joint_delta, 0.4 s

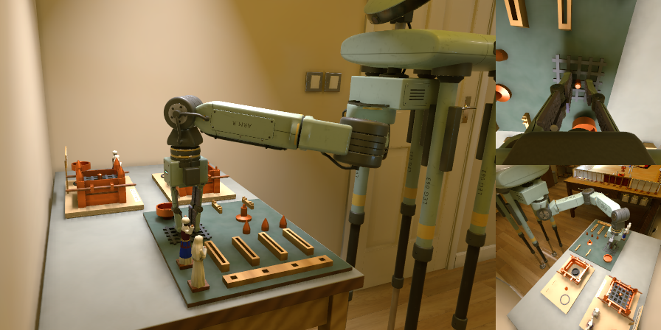R joints -50 98 84 89 82 96 49, 779 55 39, -1 0 -100, 100 4 -1, 22. Torso joints 591. Base. Camera 1008 834 383, -42 -87 -25, -90 43 3

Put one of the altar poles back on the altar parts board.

R536549461491452540462508
